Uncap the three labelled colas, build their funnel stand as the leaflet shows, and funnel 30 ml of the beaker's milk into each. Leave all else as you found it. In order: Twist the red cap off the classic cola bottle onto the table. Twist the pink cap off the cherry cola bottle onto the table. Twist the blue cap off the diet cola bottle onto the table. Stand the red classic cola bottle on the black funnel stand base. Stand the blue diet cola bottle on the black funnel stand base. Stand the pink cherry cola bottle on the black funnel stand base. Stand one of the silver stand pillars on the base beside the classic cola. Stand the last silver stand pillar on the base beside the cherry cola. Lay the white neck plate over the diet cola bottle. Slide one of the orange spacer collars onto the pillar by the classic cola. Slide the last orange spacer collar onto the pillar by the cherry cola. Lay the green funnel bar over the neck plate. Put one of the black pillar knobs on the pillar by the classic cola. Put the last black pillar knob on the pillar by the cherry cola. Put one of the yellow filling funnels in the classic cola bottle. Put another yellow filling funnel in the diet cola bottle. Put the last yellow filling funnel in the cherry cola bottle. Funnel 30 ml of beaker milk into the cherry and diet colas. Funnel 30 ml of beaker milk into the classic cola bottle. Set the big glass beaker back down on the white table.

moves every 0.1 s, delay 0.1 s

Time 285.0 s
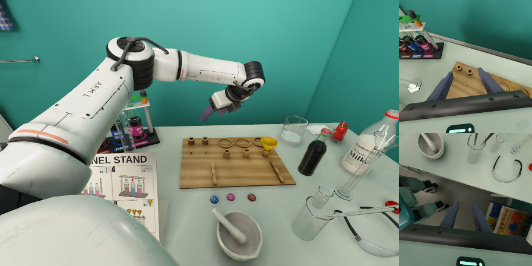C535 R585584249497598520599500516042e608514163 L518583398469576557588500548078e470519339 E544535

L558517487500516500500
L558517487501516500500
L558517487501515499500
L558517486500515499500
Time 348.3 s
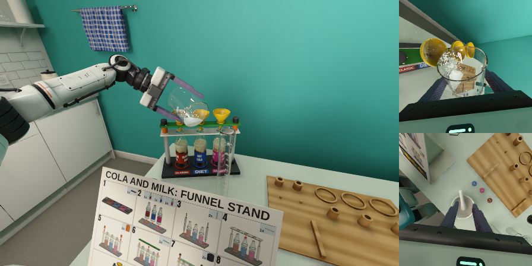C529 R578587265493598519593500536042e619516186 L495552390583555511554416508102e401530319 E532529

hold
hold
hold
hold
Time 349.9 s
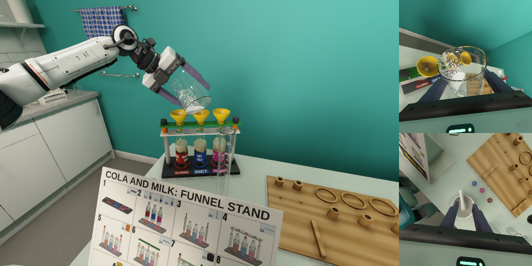C529 R578586265493598519593500536042e619516186 L498540393566565536574436481102e403520318 E532529

L504489503514499510500
L504491503514498510500
L504491504514498510500
L504491503514499511500
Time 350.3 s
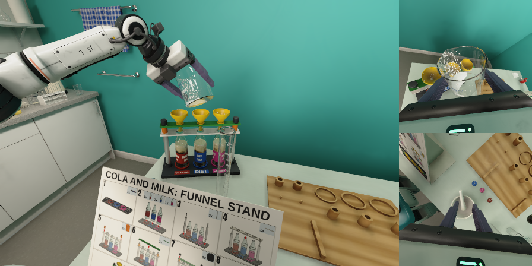C529 R578586265493598519593500536042e619516186 L500535394555565552583453471102e405516318 E532529

L503492503514499511500e505489499
L502493503514498511500e505488498
L502493503514498510500
L501493503514499511500
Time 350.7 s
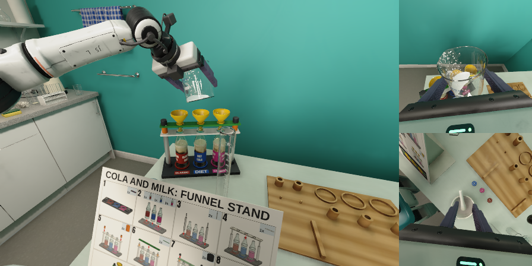C529 R578587265493598519593500536042e619516186 L501532396543560567590475465102e408512318 E532529

L501493503513499511500
L501494503512498509500
L502495502509499506500
L502495502505499504500
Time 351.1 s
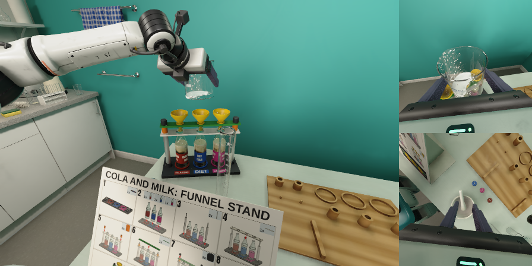C529 R578586265493598519593500536042e619516186 L502529397533551579593496464102e411510318 E532529

hold
L501499500501500501500
hold
hold
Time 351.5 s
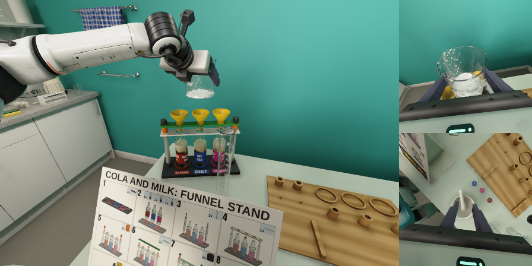C529 R578586265493598519593500536042e619516186 L502529398531549581593500464102e412509318 E532529

hold
hold
B499500497
B495500490
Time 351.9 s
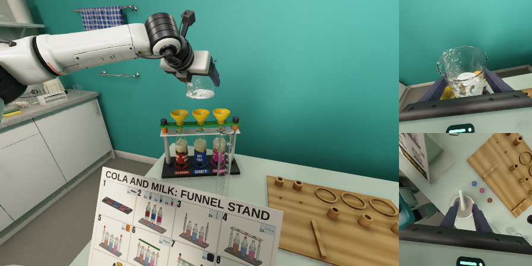C529 R578586265493598519593500536042e619516186 L502529398531550581593500464102e412509318 E532529

B490500480
B485500469
L501498498 B480501458
B476501449
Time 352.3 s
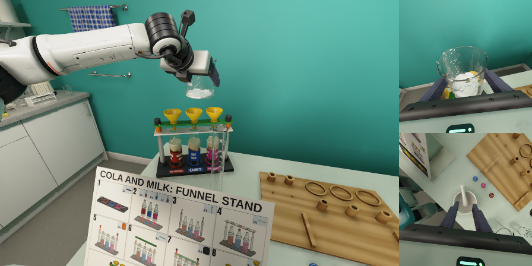C529 R578586265493598519593500536042e617516183 L502529398531550581593500464102e413509318 E532529

R500500498 B472502442
L500498499 B469502436
R500499499 L500498499 B466502430
B465502426
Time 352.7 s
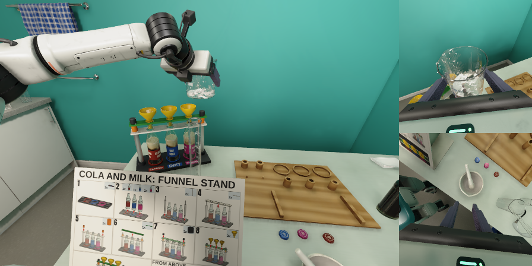C529 R578587265492598519593500536042e617516180 L503529398531550581593500464102e414509319 E532529

L501499499 B464503423
B463503422
B463503423
R500500499 L499499499 B465502426
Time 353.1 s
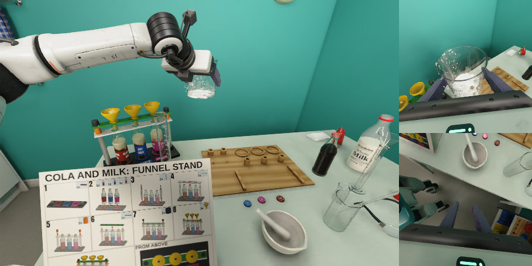C529 R578586265492598519593500536042e617516180 L503529398531550581593500464102e414509319 E532529

B467502430
L499500500 B469502435
B472502441
B476501448
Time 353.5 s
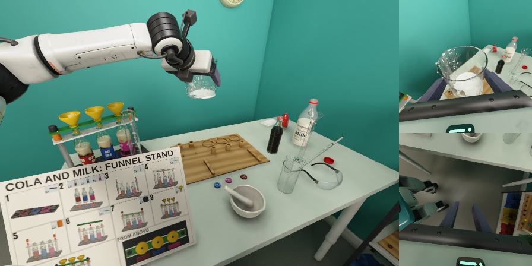C529 R578586265492598519593500536042e617516182 L503529398531550581593500465102e414509319 E532529

R499500501 B480501457
L500500501 B484500467
L498500501 B489500478
R500500501 B495500489
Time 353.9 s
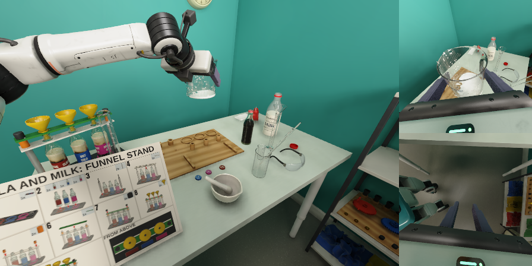C529 R578586265493598519593500536042e618516185 L503528398531550581593500464102e412509318 E532529

L499500501 B502500493
B512500486
B524500473
L504501500 B535499458
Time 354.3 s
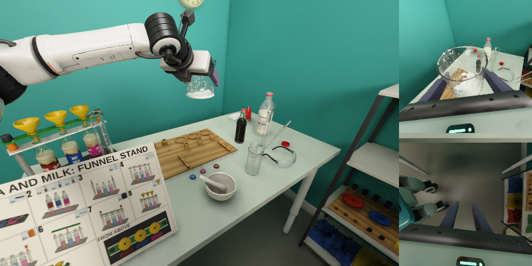C529 R578586265493598519593500536042e620516186 L502528398531549581593499464102e414509321 E532529

L504501501 B545497446
B552497437
L502500500 B557497432
R501500499 L501500500 B559496429
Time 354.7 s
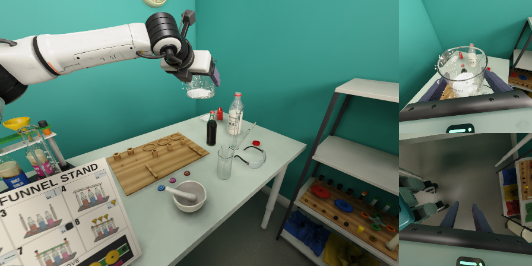C529 R578586265493598519593500536042e620516185 L503529398531550581593500464102e417509323 E532529

B559496430
B555496433
B549497440
R499500499 B541498451
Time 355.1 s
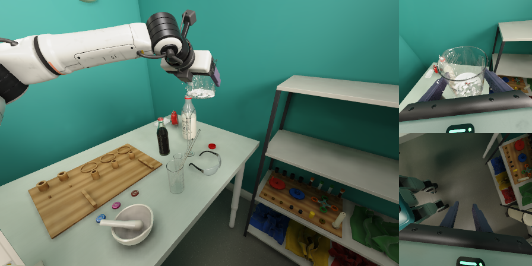C530 R578586265492598519593500536042e619516185 L503529398531550581593500464102e416509322 E532529

B531499463
L497498498 B519499476
R498499499 B508500491
L496497498 B506500506
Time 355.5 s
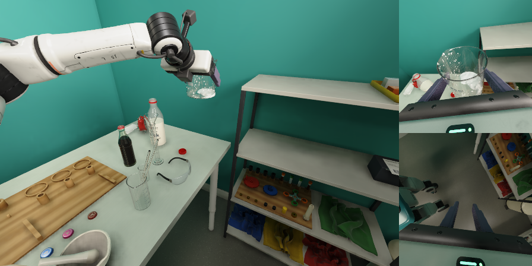C530 R578587265492598519593500536042e618516186 L502529398531550581594500465102e411509318 E532529

R498499500 L497498499 B515500521
B527501534
L502503503 B538502545
R500501502 L499502502 B547502555
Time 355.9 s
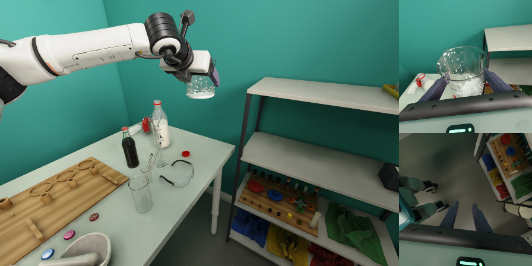C529 R578587266493598519593500536042e620516191 L502528398531549581593500464102e410509319 E532529

R499499501 B553503564
L499500501 B557504570
B560504572
R499500501 B560504572
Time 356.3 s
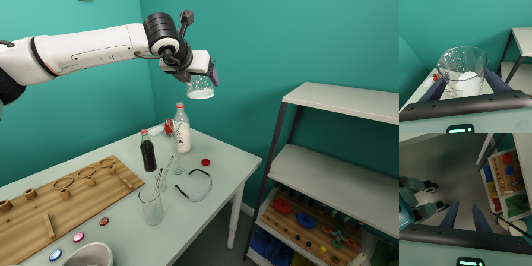C529 R578586266493598519593500536042e621516193 L501529398531549581593500464102e410510319 E532529

B557504570
B552503565
L499499499500499500500 B546502556
B538502546
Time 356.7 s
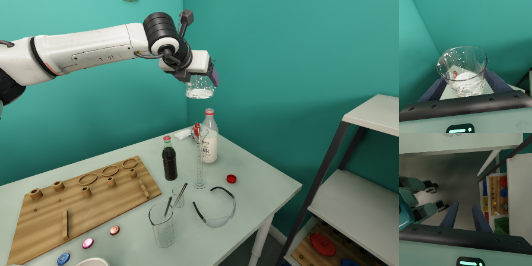C530 R578586266492598519593500536042e620516191 L501529398531550581593499464102e410509318 E532529

B528502535
R500500498 L500498498 B517501522
B507500509
R501499497 L502497497
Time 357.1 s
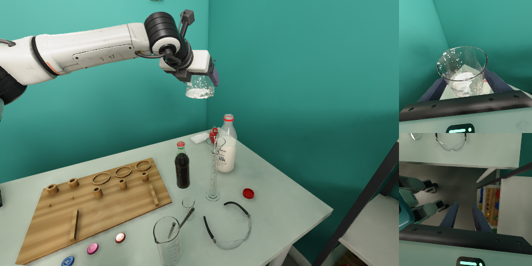C530 R578587265493598518593500536042e619516186 L502529398531550581594499465102e412509318 E532529

hold
hold
L499500501500501500500
L499500500
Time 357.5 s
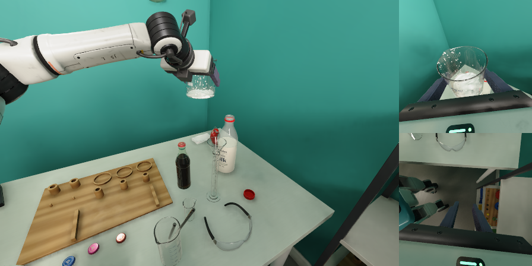C529 R578586265493598519593500536042e619516186 L502529398531550581594500465102e412509318 E532529

hold
hold
hold
hold
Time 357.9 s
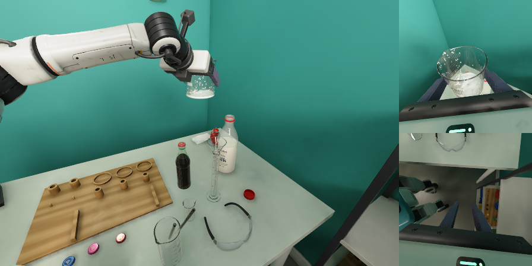C529 R578586265493598519593500536042e619516186 L502529398531550581593500464102e411509318 E532529

hold
hold
hold
E503500
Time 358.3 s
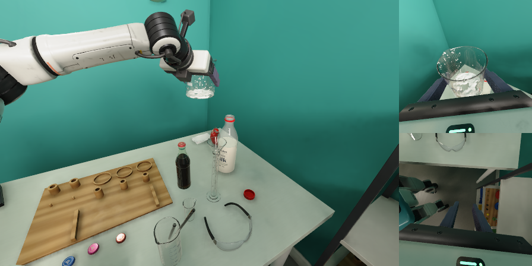C529 R578586265493598519593500536042e619516186 L502529398531550581593500464102e411509318 E532529

E520497
E549494
E583489
E611486
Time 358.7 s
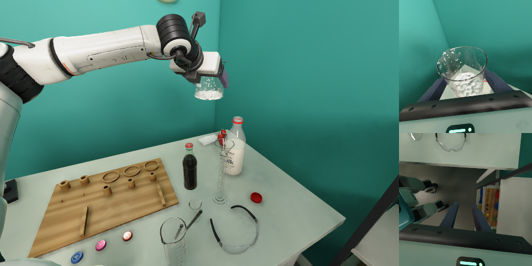C529 R582587255495598520597500525042e613517172 L523529396541550577588500453102e423510328 E539528

E625484
E623485
E605487
E573491
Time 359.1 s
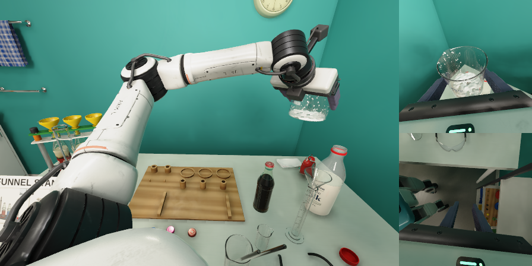C525 R586588208505598520596500473042e570518121 L604531359574550546553500415102e484511351 E569524

hold
hold
hold
hold
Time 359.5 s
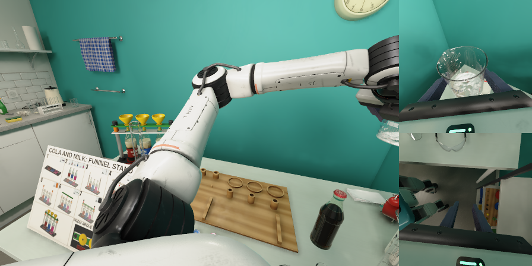C523 R581589191509598518589500455042e549519108 L628531337581550531536500407102e508512351 E580523

hold
hold
hold
hold
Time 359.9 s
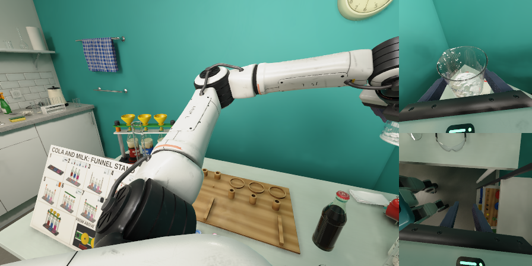C523 R581589191509598518589500455042e549519108 L628531336581550531536500407102e508512351 E580523

hold
hold
hold
hold
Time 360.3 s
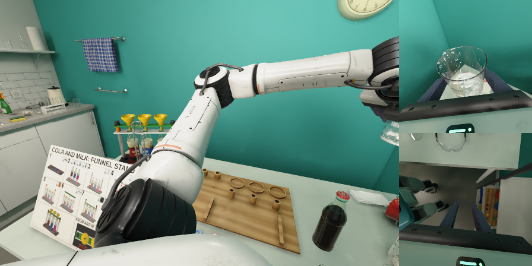C523 R581589191509598518589500455042e549519108 L628531336581550531536500407102e508512351 E580523

hold
hold
hold
hold
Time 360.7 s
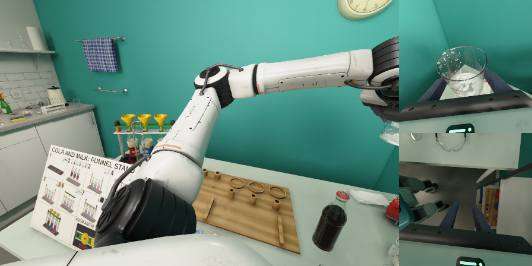C523 R581589191509598518589500455042e549519108 L628531336581550531536500407102e508512351 E580523

hold
hold
hold
hold
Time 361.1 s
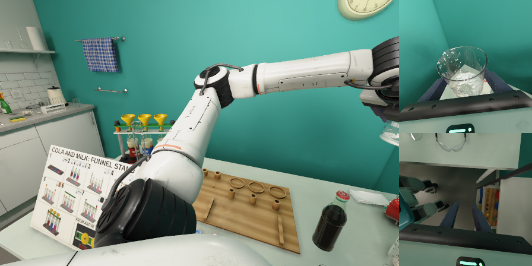C523 R581589191509598518589500455042e549519108 L628531336581550531536500407102e508512351 E580523

hold
L499503504
L497508510500499500500
L496516519500498500500
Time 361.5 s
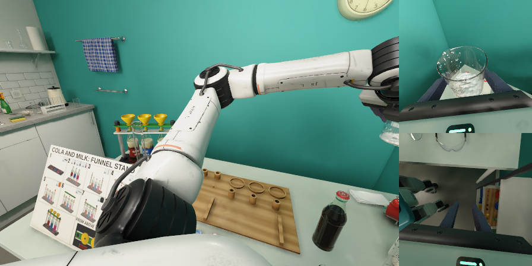C523 R581589191509598518589500455042e549519108 L628532338581550531536500407102e507513352 E580523

L495522526500497500500
L494526529500496500500
L494528530500496500500
L495530529500497500500
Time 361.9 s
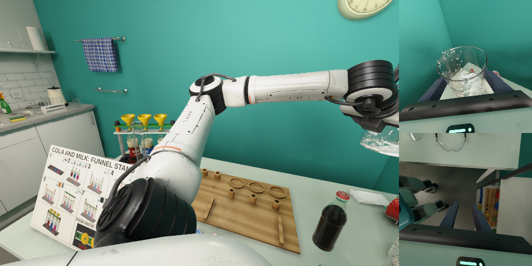C523 R581589191509598518589500455042e549519108 L626542349579550535541500409102e503520355 E580523

L496530529500497500500
L497531529500497500500
L497532528500497500500
L498532526e495509503
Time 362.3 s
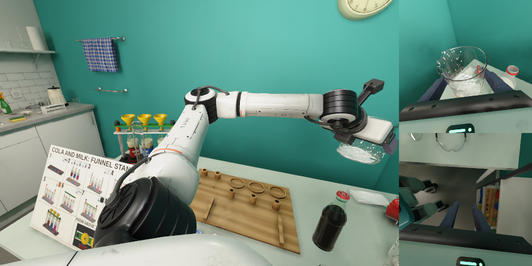C523 R581589191509598518589500455042e549519108 L624557362578550538545500410102e500527358 E580523

L499532525500499500500
L500533524
L500535524
L502535522500501500500
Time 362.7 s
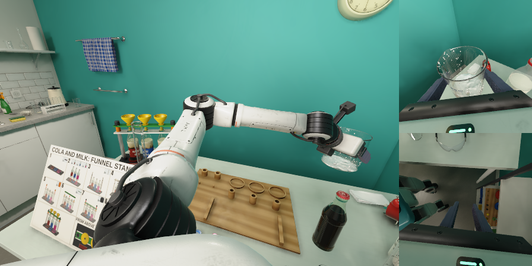C523 R581589191509598518589500455042e549519108 L624572373577550539546499411102e499531359 E580523

L504535520500502500500
L505535518500503500500
L506536516500505500500
L507537514500507500500
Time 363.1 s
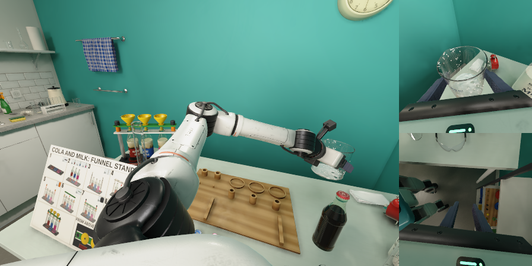C523 R581589191509598518589500455042e549519108 L627588382579550536542499409102e501536359 E580523

L509538512500508500500e512515498
L511539509500510500500e516515496
L513539505500512500500
L513537502501513500500
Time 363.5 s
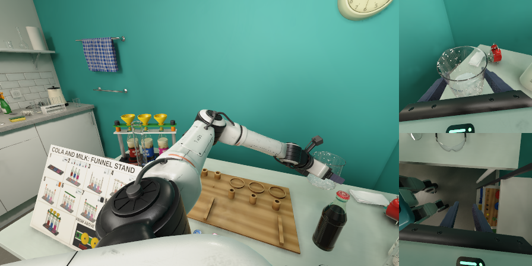C523 R581589191509598518589500455042e549519108 L631606387583550524528499404102e509541357 E580523

L513531500501512500500
Re500500500 L510522498500509500500e526510488
L506513497500505500500
L501506499
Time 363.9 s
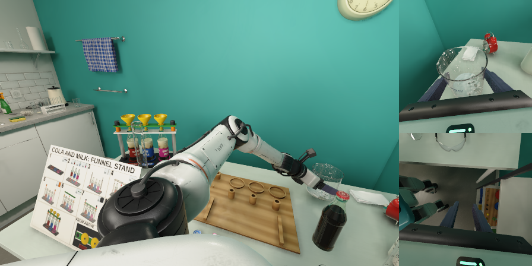C523 R581589191509598518589500455042e549519108 L636618387586550511512500401102e521545352 E580523

L500501499
L500499500500500500500
L500499500
hold
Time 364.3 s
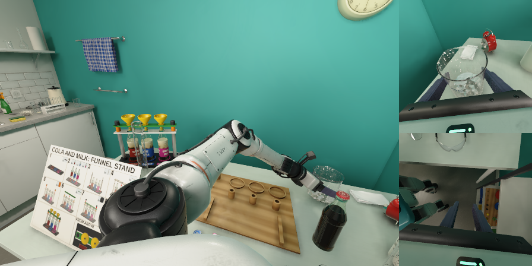C523 R581589191509598518589500455042e549519108 L636619386586550510512500401102e521545351 E580523

hold
hold
L500503500
L500507500
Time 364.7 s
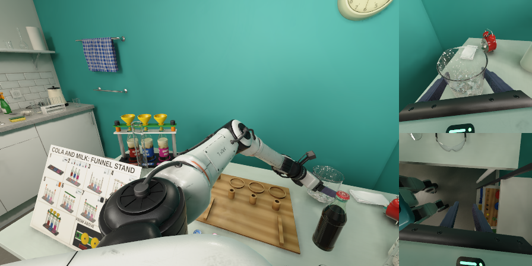C523 R581589191509598518589500455042e549519108 L636619387586550510512500401102e521546351 E580523

L500510500
L500512501e501512498
L500510500e501512499
L500506500
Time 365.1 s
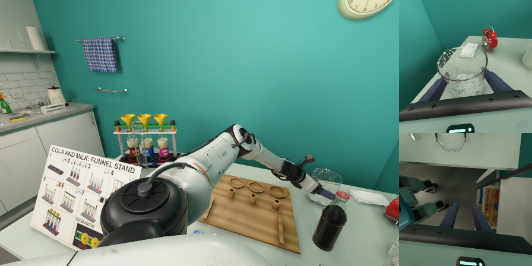C523 R581589191509598518589500455042e549519108 L636624387586550510512500401102e522550350 E580523

hold
hold
hold
hold
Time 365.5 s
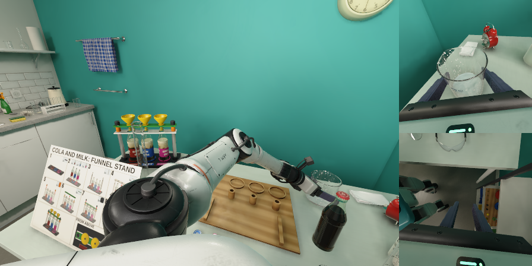C523 R581589191509598518589500455042e549519108 L636625387586550510512500401102e522551350 E580523

L500501499500501500522
hold
hold
L500500500
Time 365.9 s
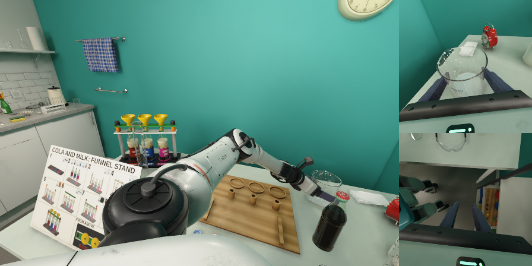C523 R581589191509598518589500455042e549519108 L636626387586550509511500401123e522552350 E580523

hold
hold
hold
hold
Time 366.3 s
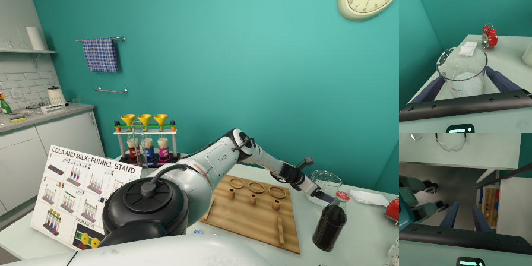C523 R581589191509598518589500455042e549519108 L636626387586550509511500401124e522552350 E580523

hold
L499500500
L496498500
L491494500
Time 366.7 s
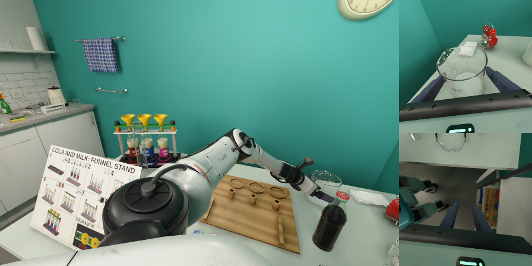C523 R581589191509598518589500455042e549519108 L636626387586550509511500401124e521551351 E580523

L483490498
L476486497
L473483496
L472482496500499500500
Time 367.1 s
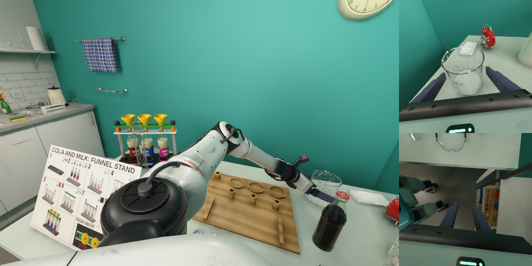C523 R581589191509598518589500455042e549519108 L628620386586550510511500401124e508545357 E580523

L477477495500496501500
L484469494499493501500
L498459496498487503500e484486503
L510452498498481507500e503487499
